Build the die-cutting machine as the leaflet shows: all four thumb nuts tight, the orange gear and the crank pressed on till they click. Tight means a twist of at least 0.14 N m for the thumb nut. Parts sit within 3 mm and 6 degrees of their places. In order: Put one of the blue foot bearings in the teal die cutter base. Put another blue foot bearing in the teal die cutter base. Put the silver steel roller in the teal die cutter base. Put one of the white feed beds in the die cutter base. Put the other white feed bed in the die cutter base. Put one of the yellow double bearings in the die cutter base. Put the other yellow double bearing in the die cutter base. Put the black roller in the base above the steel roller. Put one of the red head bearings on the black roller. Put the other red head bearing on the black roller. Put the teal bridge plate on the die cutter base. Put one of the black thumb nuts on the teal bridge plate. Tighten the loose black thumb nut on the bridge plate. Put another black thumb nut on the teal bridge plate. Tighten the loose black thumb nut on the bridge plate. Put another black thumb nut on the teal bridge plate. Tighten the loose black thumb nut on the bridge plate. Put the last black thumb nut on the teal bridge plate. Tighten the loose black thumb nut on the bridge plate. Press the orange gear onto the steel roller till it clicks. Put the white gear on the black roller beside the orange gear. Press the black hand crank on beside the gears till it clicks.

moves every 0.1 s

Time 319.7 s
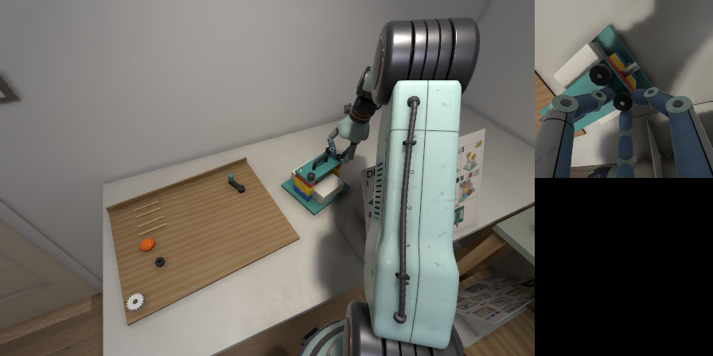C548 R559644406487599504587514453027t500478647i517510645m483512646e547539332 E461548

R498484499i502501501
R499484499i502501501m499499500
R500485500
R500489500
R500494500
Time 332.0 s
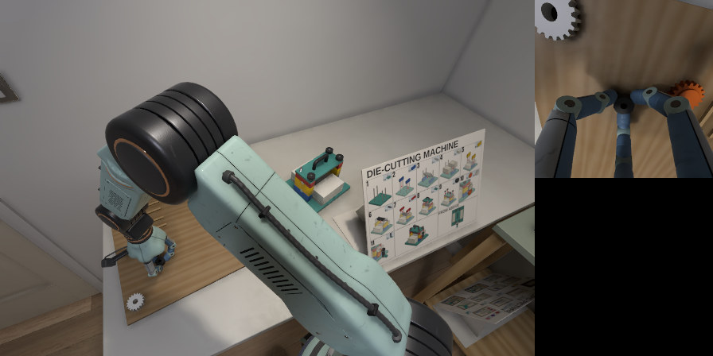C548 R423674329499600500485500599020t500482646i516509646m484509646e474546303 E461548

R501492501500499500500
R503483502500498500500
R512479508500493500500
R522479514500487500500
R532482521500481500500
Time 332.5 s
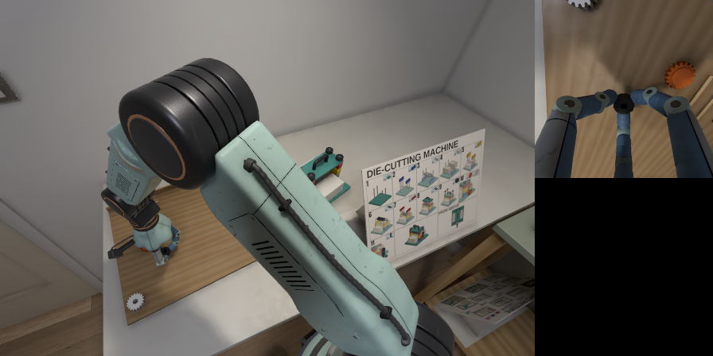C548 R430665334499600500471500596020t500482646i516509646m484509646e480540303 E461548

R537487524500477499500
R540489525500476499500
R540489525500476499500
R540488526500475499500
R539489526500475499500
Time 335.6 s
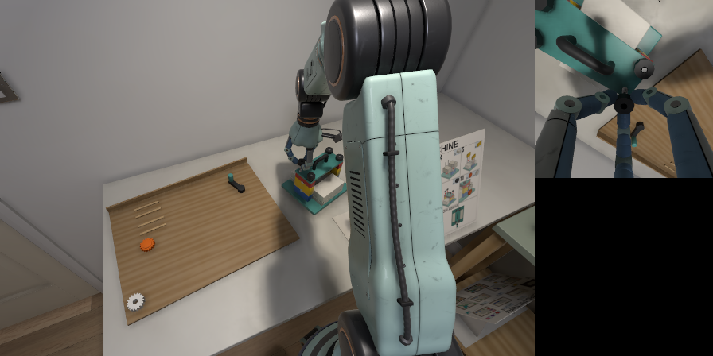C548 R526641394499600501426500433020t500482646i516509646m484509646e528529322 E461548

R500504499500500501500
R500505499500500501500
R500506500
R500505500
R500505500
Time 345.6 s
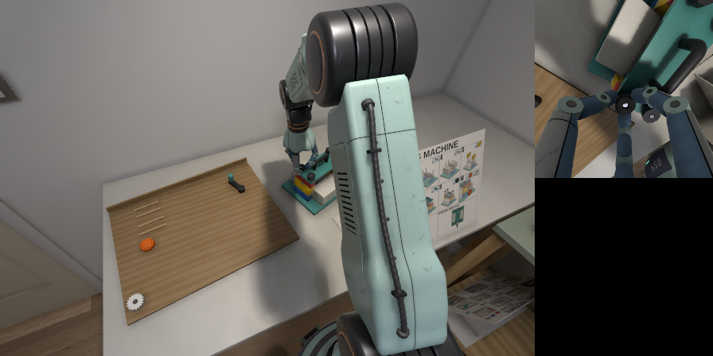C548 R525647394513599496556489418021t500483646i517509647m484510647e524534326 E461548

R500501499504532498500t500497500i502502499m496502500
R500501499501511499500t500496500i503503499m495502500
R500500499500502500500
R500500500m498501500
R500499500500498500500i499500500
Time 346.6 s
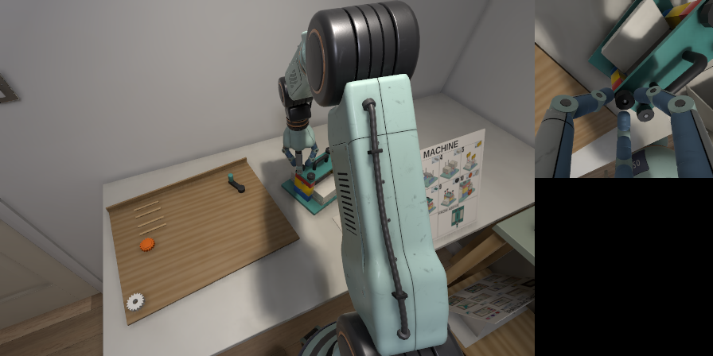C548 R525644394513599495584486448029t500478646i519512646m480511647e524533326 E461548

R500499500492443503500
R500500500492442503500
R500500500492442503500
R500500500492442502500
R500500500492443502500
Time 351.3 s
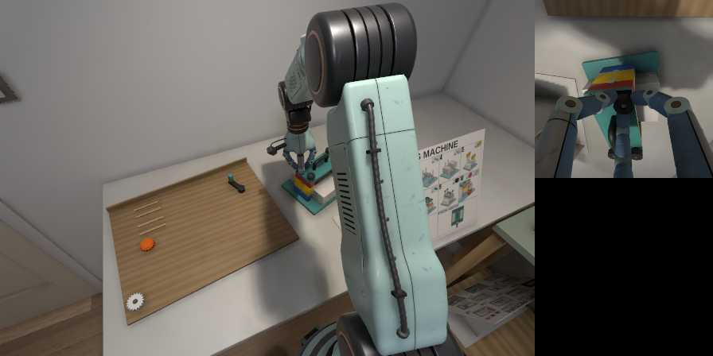C548 R525647393514599496514502599020t500482646i515510645m484508647e524534326 E461548

R499500500508555497500i493494497m513494493
R499500500508555498500m512495494
R499500501508555498500m513494493
R499500501508556497500
R500500501507555497500
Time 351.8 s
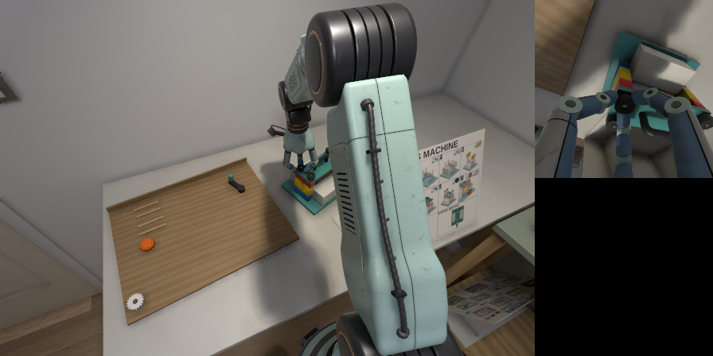C548 R525647393514599496592489538020t500483646i515510646m484509647e524534326 E461548

R500500501507555498500
R500500501508555498500
R500500501508555497500t499507497i490494496
R500500500508556497500t499505498i492495497m509495495
R500500500507555497500t500502500i497498499m503498499
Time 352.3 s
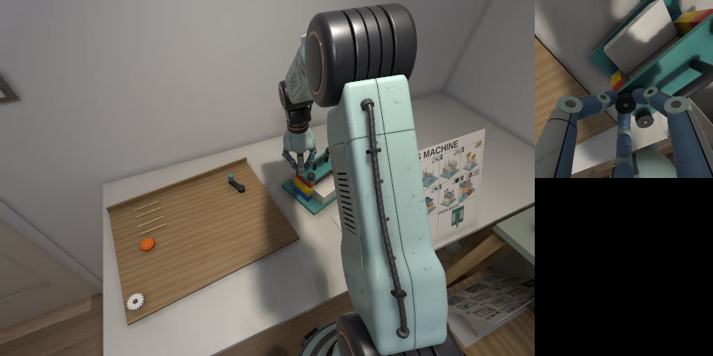C548 R525647393513599496578487439020t500483646i517510647m485509646e524534326 E461548

R501500500507551498500t500499500i500500499m498500500
R501501500504532498500t500497499i502502499m496502500
R501501500502512499500t500498499m497501500
R500500500500502500500
Ri500501500
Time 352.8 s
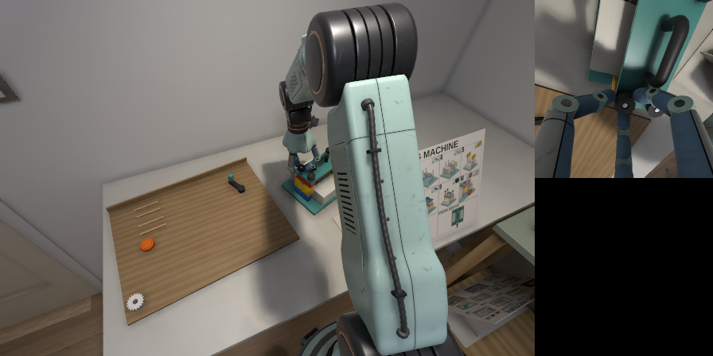C548 R525647393513599496539491408026t500480645i519511646m482510646e524534326 E461548

R500500500i499500500
R500500500500499500500
R499497500499492500500
R499494500498482501500
R499494500495466502500m499501500
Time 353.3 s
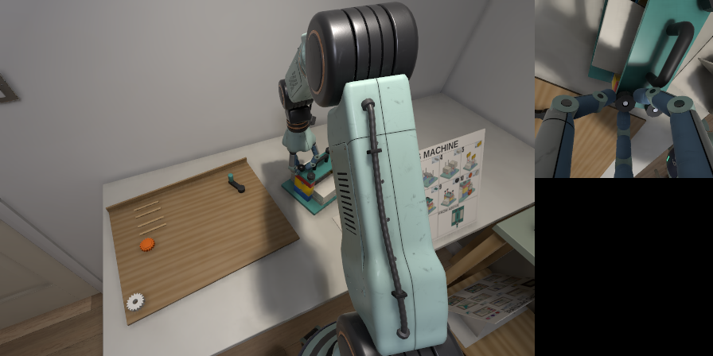C548 R525646394513599496551490414026t500480645i518512646m482510646e524534326 E461548

R500496500493451502500
R500498501492443502500
R500499500492441502500
R500500500492442503500t500499501i501500500
R500500500492442503500
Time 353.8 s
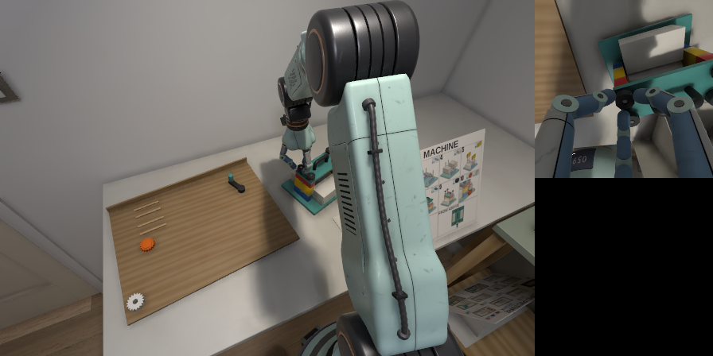C548 R525645394514599496599486500027t500480646i518512646m481511647e524533326 E461548

R500500500492442502500t500498501
R500500500492442502500
R500500500492442503500
R500500500491442503500i500499500
R500500500492442502500
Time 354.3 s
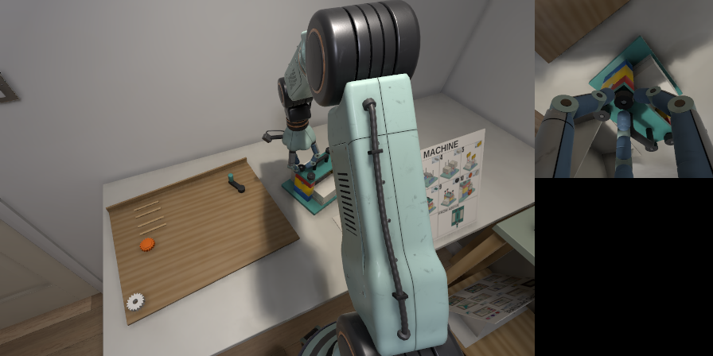C548 R525645394514599496546497589028t500478646i519512646m481511647e524533325 E461548

R500500500492442502500
R500500500492442502500
R500500500492443503500
R500500500491442503500
R500500500492442502500
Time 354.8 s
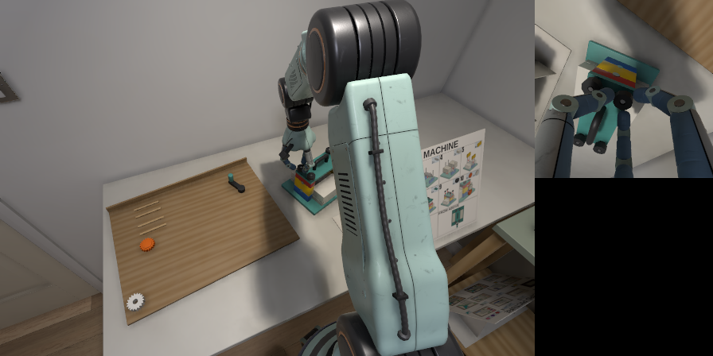C548 R525645394513599496442511581028t500478646i519511646m481511647e524533325 E461548

R500500500492442502500
R500500500492442502500
R500500500492442502500
R500500500492442503500
R500500500492442503500
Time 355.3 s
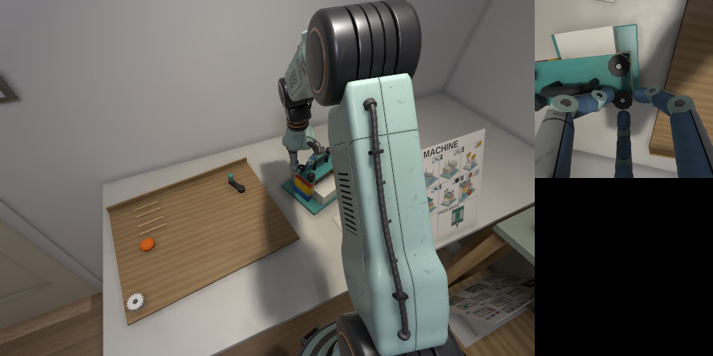C548 R525645394513599497402512484028t500478646i519511646m481511647e524533325 E461548

R500500500492442502500
R500502500492443502500
R500504500492442502500t500505500i496498500m504498500
R501505500492442503500
R501505500493446502500t500505500i499499500m504498500
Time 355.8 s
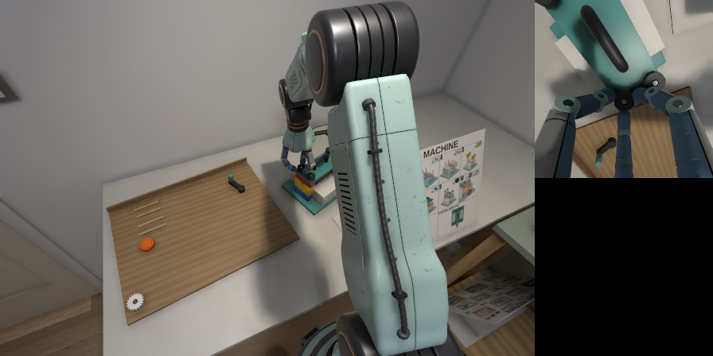C548 R525646394513599496469500405024t500481647i517510647m483510647e524534326 E461548

R501504500495466501500t500499500i501500500m504497500
R500502500498488501500t500502499i497497499m504498499
Rt500506497i492494496m507496496
Rt500510496i487492494m510495494
Rm510495494
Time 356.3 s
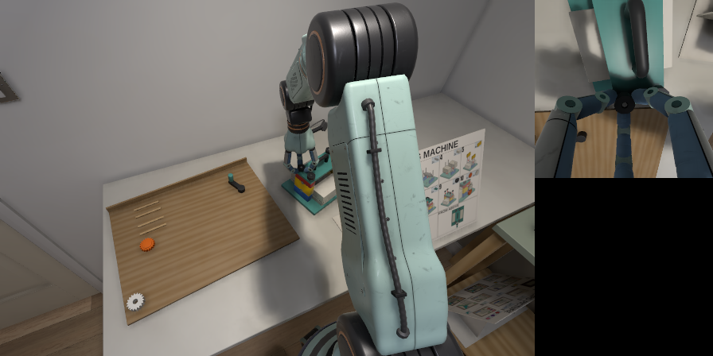C548 R525647394512599496499496400020t500482646i516510646m485509646e524534326 E461548

R500500500
R500500500502512499500
R500500500505534498500
R500500500507549498500
R500500500507555498500
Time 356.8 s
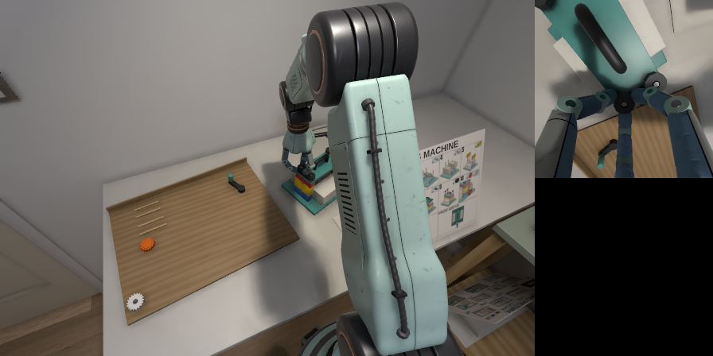C548 R525647394513599496448504415020t500482647i517509646m487511646e524534326 E461548

R500500500507555498500
R500500500508556497500t500507497i492497497m503491498
R500500500508555497500m500487498
R500500500508555497500t500509496i492496497m501489498
R501500501508555498500t500511495i492495496m504489496
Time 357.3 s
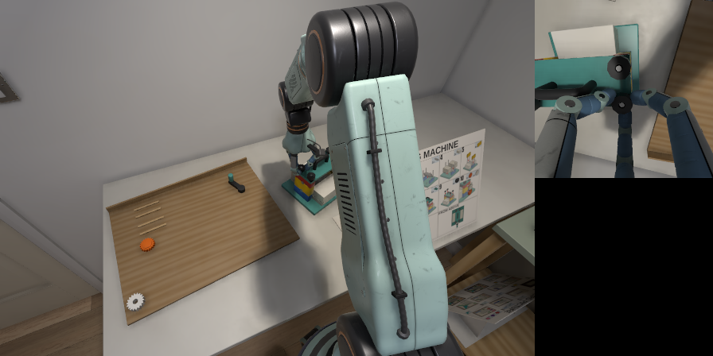C548 R525647393513599497401513503020t500480647i514509646m486510646e524534326 E461548

R501500500508555498500
R501500500507556497500
R501500500507555497500i494495497m506490496
R501500500508555497500m506489495
R501500499508555498500
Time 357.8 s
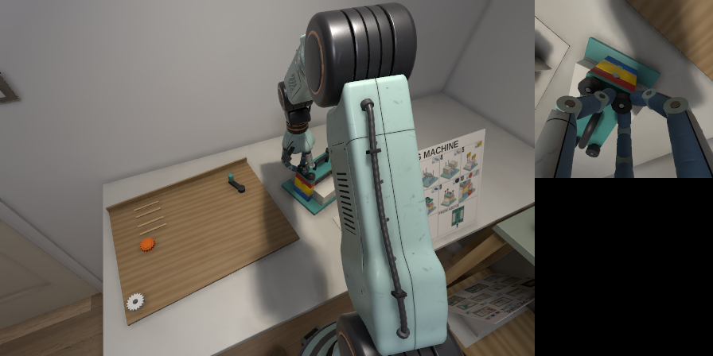C548 R525647394514599497454509588020t500481647i514509645m485509646e524534326 E461548

R501500499507555498500
R501500499507555497500
R500500499508556497500t500511495i496494498
R500500499508555497500
R500500499507555498500
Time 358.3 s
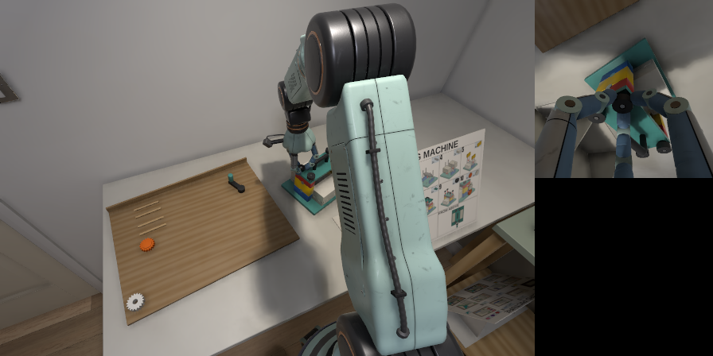C548 R525647394514599496553496585020t500481647i514510645m484509646e524534326 E461548

R500501499507555498500
R499501499508555497500
R499501499508556497500
R499501499508555498500
R499501499508556498500
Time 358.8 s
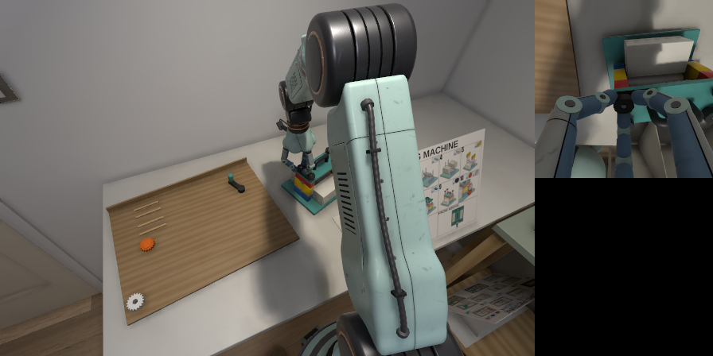C548 R525647394513599496599487497020t500482646i515510646m484509646e524534327 E461548

R499501499507555497500
R499501500507555497500
R499501500508555497500t500505498i496496498m504495498
R499501500508555498500t500499500i499500500m500500501
R499501500506543498500t500498500i501501500m498501500
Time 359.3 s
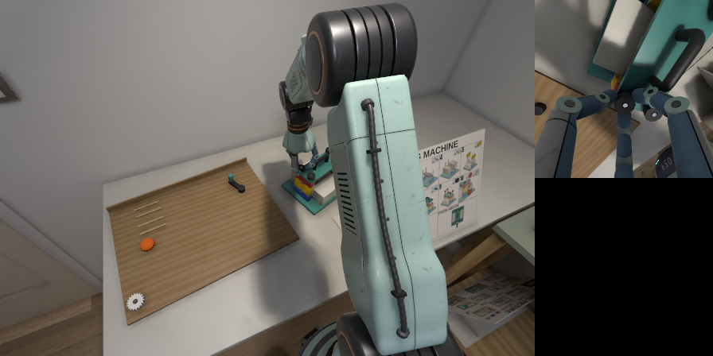C548 R525647394513599496549490413022t500482646i517511647m484510647e524534327 E461548

R500501500503522499500t500497500i501502499m497501500
hold
hold
Rm499500500
R500498500499496500500t500499500i501499500m499500500
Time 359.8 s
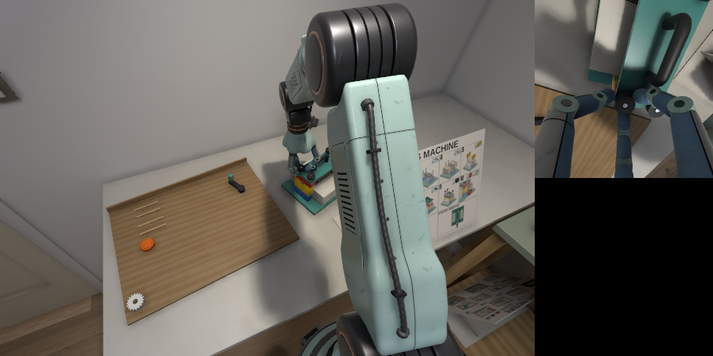C548 R525647393513599496540491409027t500479646i518512646m482511646e524534326 E461548

R499495501498488500500
R499494501497475501500
R499495500494460502500
R500497500493451502500
R500499500493449502500
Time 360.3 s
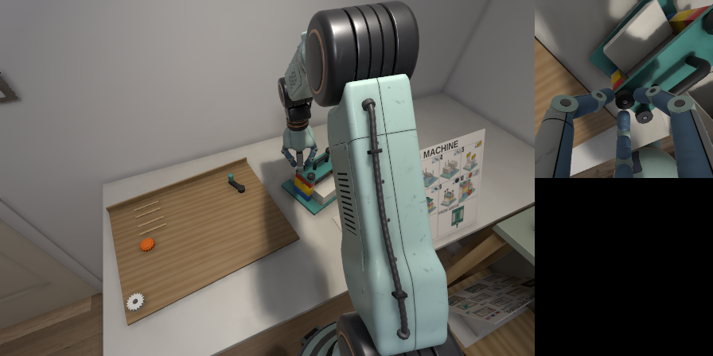C548 R525645394513599496587486453028t500478646i519511646m481511646e524533326 E461548

R500500500493448502500
R500500500492447502500
R500500500492446503500
R500500500492447503500
R500500500493447502500
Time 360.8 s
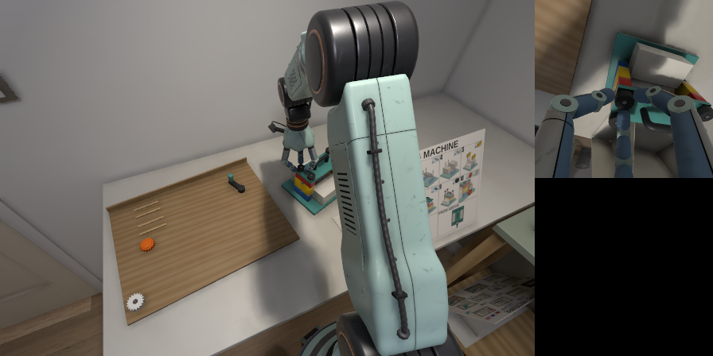C548 R525645394514599495587490549028t500478646i519511646m481511646e524533326 E461548

R500500500493448502500
R500500500492448502500
R500500500492447502500
R500501500493447503500
R500500500493446503500
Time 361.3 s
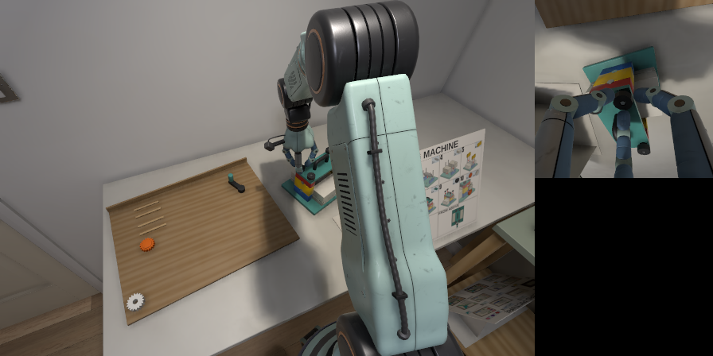C548 R525645394514599496506503600028t500478646i519511646m481511646e524533325 E461548

R500500500492447502500
R500500500492448502500
R500501500493447502500
R500503500493447502500
R500504499492447502500t500504500i497498500m504498500
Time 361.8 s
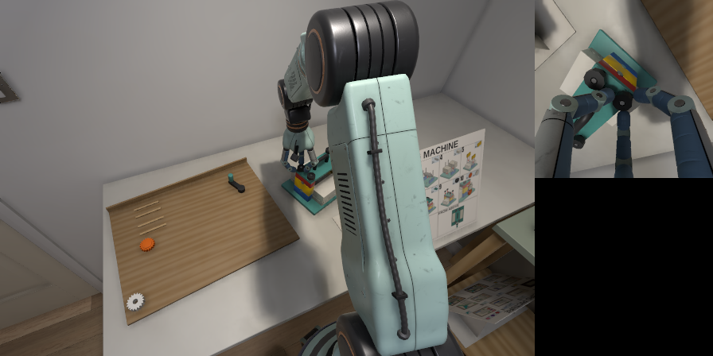C548 R525646394514599497419513558028t500478646i519511646m481511646e524533326 E461548

R501505500492448502500
R501505500495459502500t500499500i497498500m504498500
R500503500498479501500i496498500m499501500
R500500500499495500500t500502499i499499499m502499499
Rt500507498i495497497m506497497
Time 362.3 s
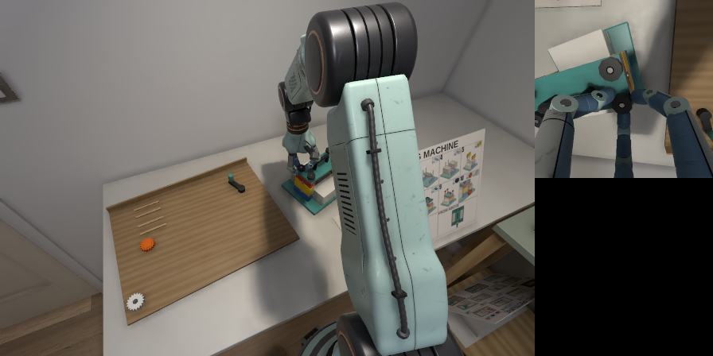C548 R525647394513599497402514514023t500479646i516510646m484509647e524534326 E461548

Rt500508498i493496496m509495496
R500500500502513500500t500505499i495497498m506497498
R500500500505535499500t500505498i494496497m506496497
R500500500507550498500t500506498i493496497m506495497
R500500500508556497500m507494496
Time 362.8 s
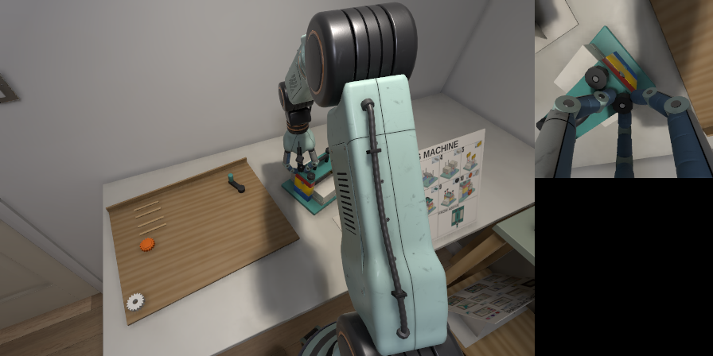C548 R525647394514599497424512564021t500481646i515509646m485510646e524534326 E461548

R500500500508557497500t500507497i491495496m508493495
R500500499508557498500t500508497i490495496m509492495
R500500499508557498500i490495495
R500500500508557498500m510492494
R500500500508556497500t500507497m510491494
